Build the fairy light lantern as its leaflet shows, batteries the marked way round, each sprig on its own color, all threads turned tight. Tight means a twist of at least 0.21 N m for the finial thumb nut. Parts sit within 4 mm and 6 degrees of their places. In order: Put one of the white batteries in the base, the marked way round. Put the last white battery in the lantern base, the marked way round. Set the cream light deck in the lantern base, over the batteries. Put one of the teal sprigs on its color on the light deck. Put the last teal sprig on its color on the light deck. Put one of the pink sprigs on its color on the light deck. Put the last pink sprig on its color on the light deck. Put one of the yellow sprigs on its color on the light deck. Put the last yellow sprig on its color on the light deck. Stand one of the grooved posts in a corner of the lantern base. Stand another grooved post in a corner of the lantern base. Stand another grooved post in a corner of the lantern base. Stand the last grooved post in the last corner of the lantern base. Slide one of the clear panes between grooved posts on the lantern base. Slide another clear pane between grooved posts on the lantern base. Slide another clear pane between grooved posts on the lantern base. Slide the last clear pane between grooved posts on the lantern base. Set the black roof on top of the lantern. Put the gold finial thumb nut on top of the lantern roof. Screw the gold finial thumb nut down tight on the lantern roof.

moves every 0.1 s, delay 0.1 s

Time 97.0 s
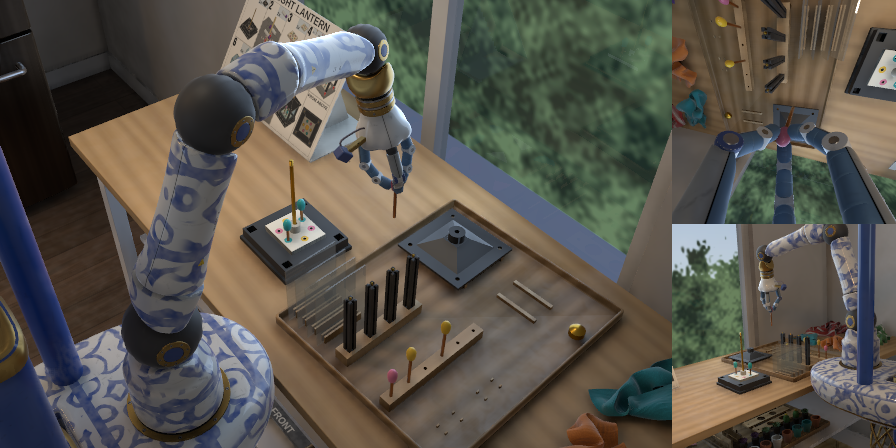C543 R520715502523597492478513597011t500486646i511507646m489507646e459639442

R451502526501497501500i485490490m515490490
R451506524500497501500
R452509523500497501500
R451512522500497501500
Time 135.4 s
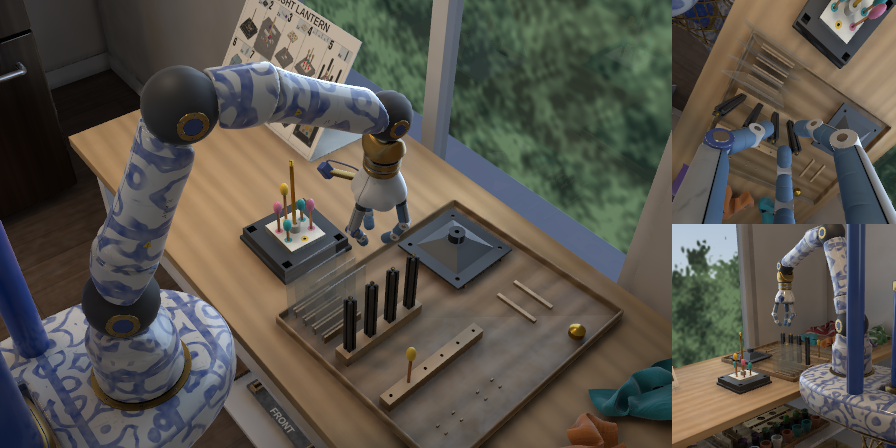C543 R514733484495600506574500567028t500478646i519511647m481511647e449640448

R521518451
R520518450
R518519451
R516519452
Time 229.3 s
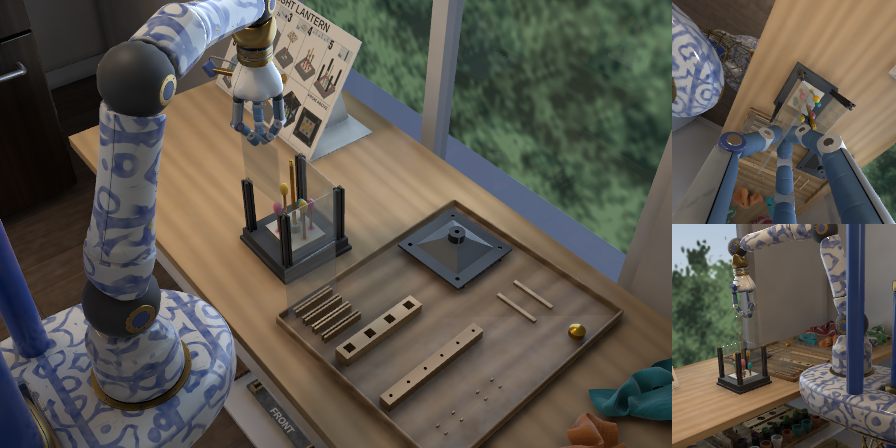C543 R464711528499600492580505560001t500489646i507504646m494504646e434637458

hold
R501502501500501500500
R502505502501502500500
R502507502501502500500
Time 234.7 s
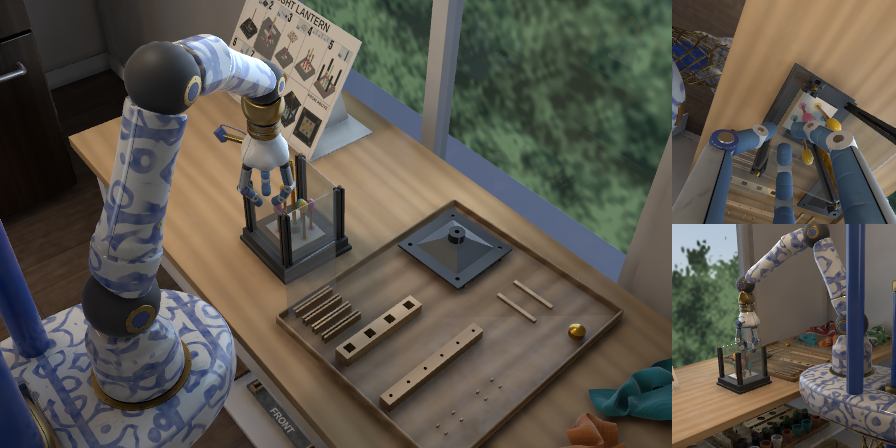C543 R465745527497600499581503559022t500481647i516509647m484510647e440640463

R511485492500494500500
R518481486501491500500
R525481479501487499500
R530486474501483499500
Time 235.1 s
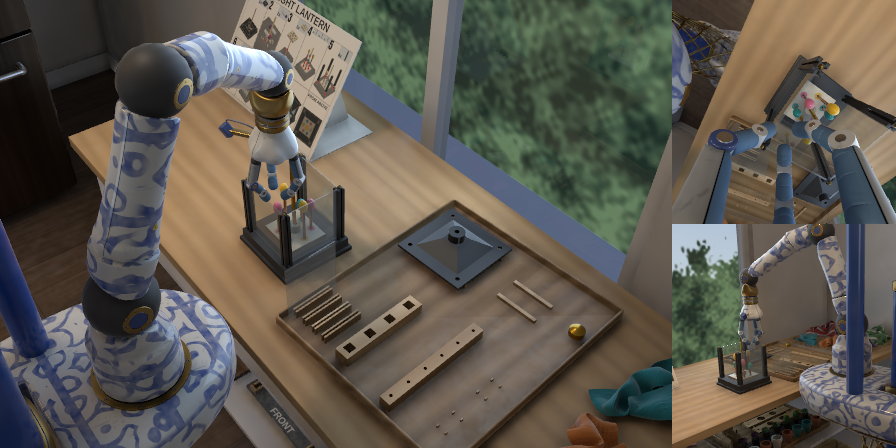C543 R471738523498600499575502566023t500481647i517510647m483510647e439639460

R530495469500481499500
R527504466500481499500
R521512463500481499500
R517517461500482499500
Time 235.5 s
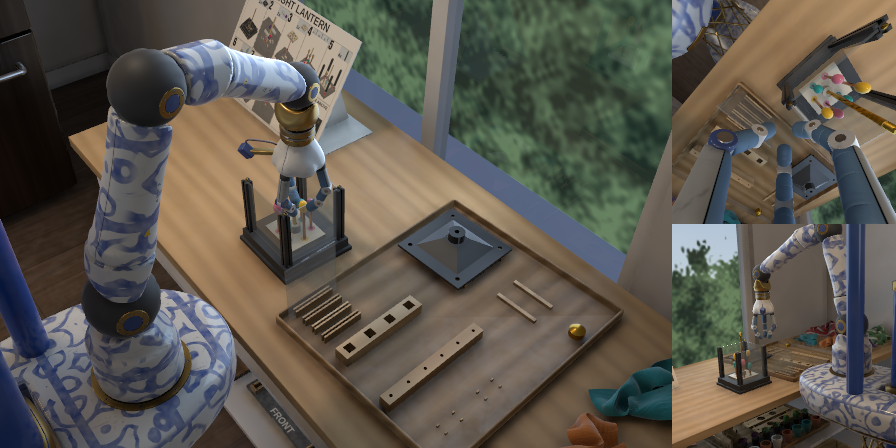C543 R482737509499600500554501584023t500481647i517510647m483510647e438637454

R512518464500484499500
R507517469500487499500
R504513479500492499500
R502508487500496500500
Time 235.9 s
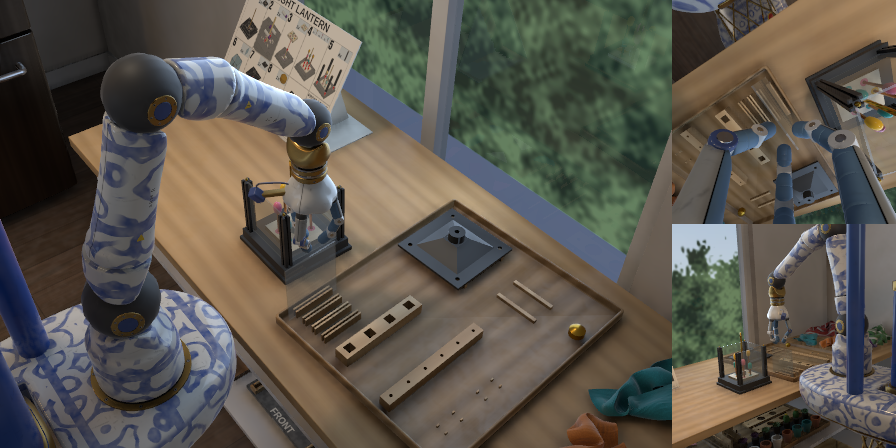C543 R486745495500600500535500594023t500481647i517510647m483510647e437636450

R501504494499498500500
R500502498
hold
hold
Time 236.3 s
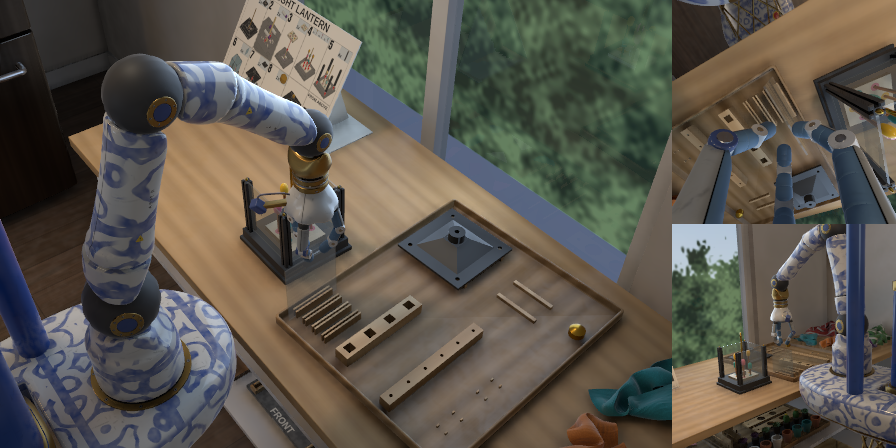C543 R487747493500600500533500595023t500481647i517510647m483510647e438636449

hold
R500504500
R499508501500500499500
R499512501
R499514501499501499500
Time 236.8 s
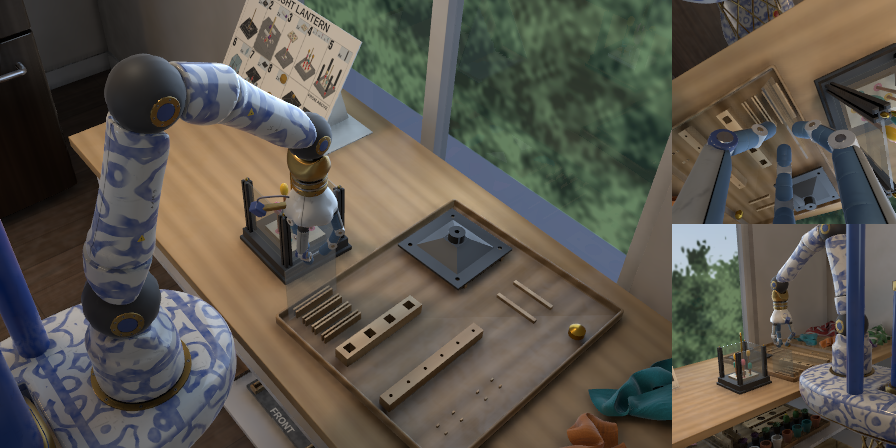C543 R487749493501600500532500595023t500481647i517510647m483510647e438637449

R500513500
R500510500
R500505500
hold
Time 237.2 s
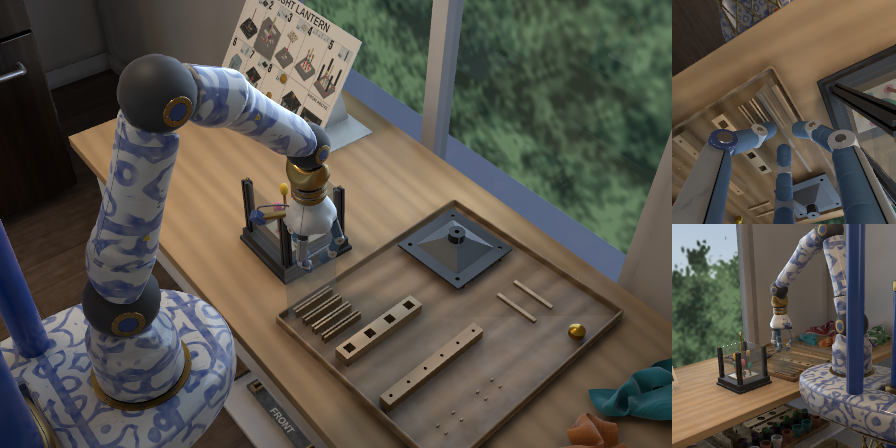C543 R486754493501600499533501594023t500481647i517510647m483510647e442638451

R500500500
Rt500503500i497498500m503498500
Rt500505500i496497500m505497500
Rt500505500i495497500
Rt500505500i495497500m505497500
Rt500505500i495497500m505497500
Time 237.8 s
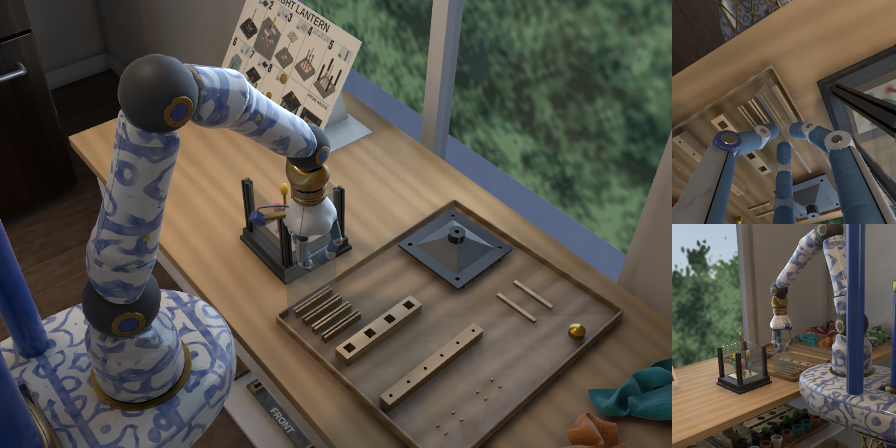C543 R486754493501600499533501594013t500486647i513507647m487508647e442638451

Rt500505500i495497500m505497500
Rt500505500i495497500m505497500
Rt500506499i499500499m506497499
Rt500505499i497499498m502499499
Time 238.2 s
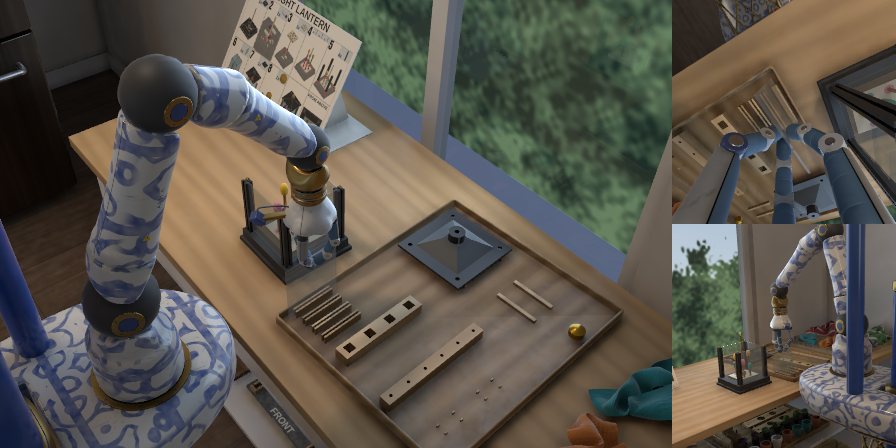C543 R486754493501600499533501594005t500490647i510505648m491505647e442638451

Rt500504497i493496496m506497496
Rt500506496i488493494m509495494
Rt500508495i486491492m512494493
Rm511495493
Rm510495494
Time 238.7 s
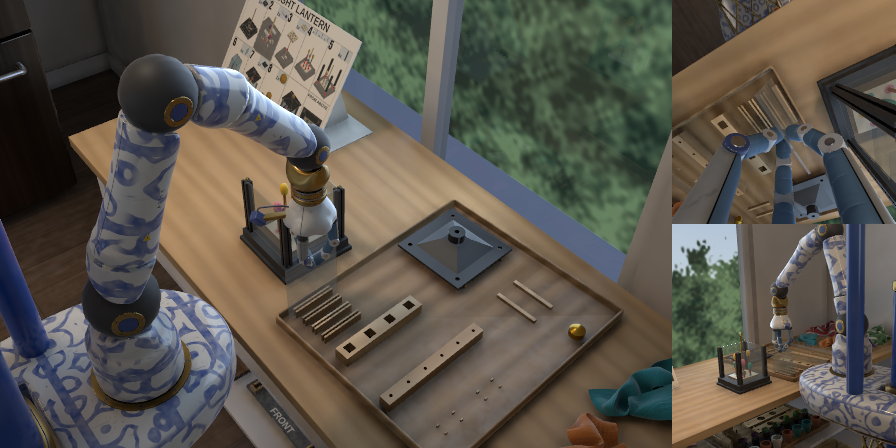C543 R486754493501600499533501594001t500492646i509505647m494503646e442638451

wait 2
R500495500
R500490500
R500486500
R500485501
R501485503
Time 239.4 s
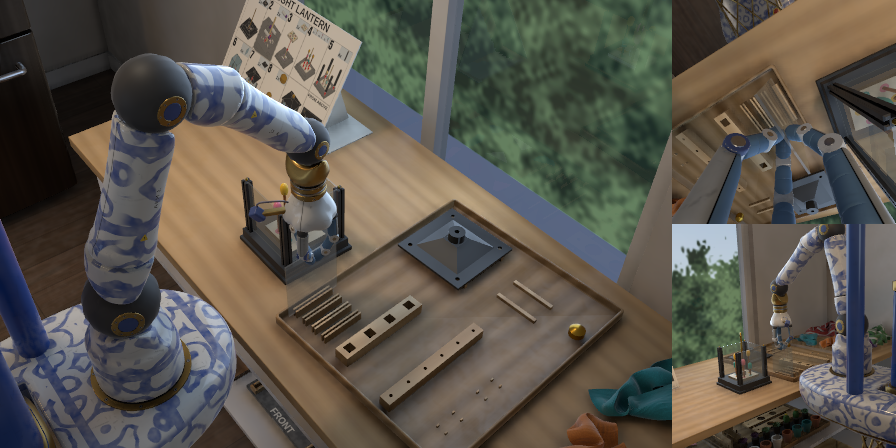C543 R486750493501600499533501594001t500492646i509505647m494503646e439637450

R502484507
R504478514500500501500
R505470520
R505463524500501502500
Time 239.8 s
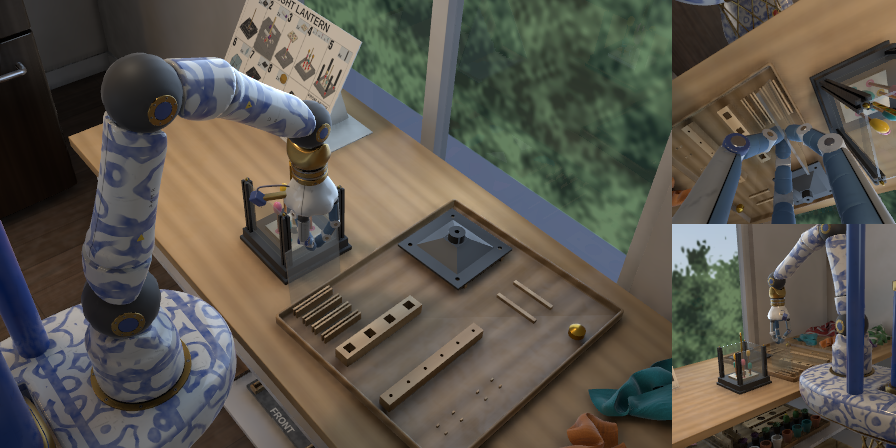C543 R487743496501600499533501594001t500492646i509505647m493503646e437636450

R504458527501502502500
R502455528501502502500
R499453528501501502500
R496453527500501502500
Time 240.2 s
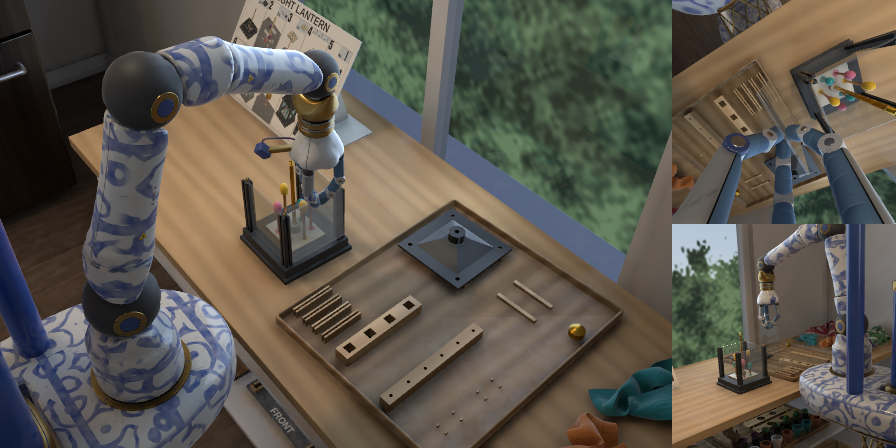C543 R489726507499600500535501594001t500492646i509505647m493503646e437637451

R493454527500501502500
R488455527500502503500i488491493
R483458527
R477463530501501502500
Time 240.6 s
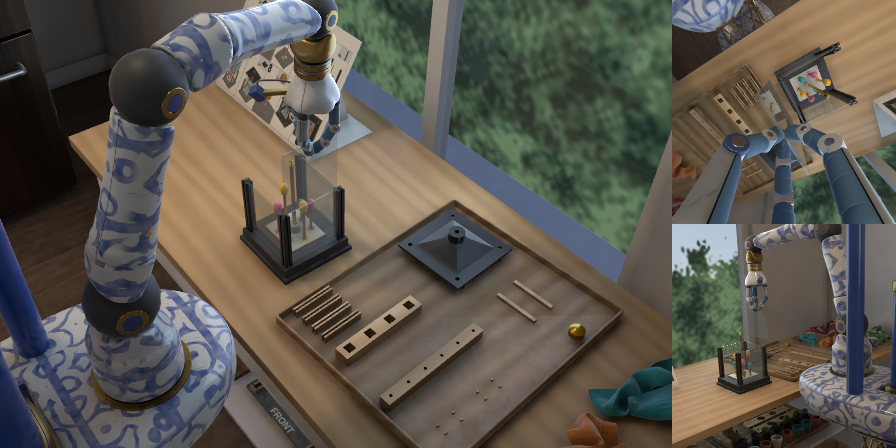C543 R486706518496600500537501593001t500492646i509505647m493503646e439638455

R473471534501501502500e508506514
R472484539500501502500
R474498543500501502500
R479515542
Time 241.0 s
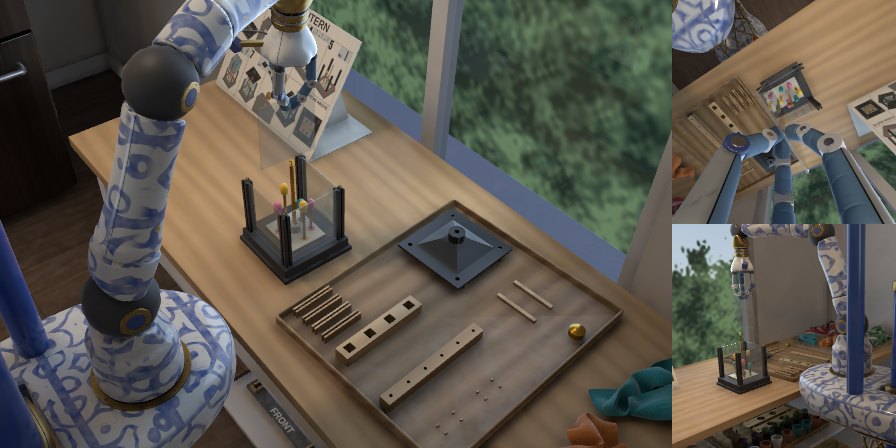C543 R476694532494600501539502592001t500492646i509505647m493503646e442640461

R486527537
R493533525
R497533513
R500524504
